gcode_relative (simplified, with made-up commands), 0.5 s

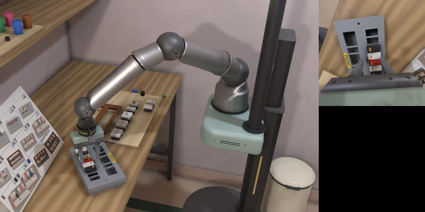R 522 424 72, 0 0 -100, 77 64 0, 50. Base. Camera 23 1431 996, 19 -83 -53, -97 -24 2

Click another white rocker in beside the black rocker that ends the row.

G91 G1 X-26.5 Y-122.7 Z11.7 A-0.2 B-0.1 C-9.4 S54.8
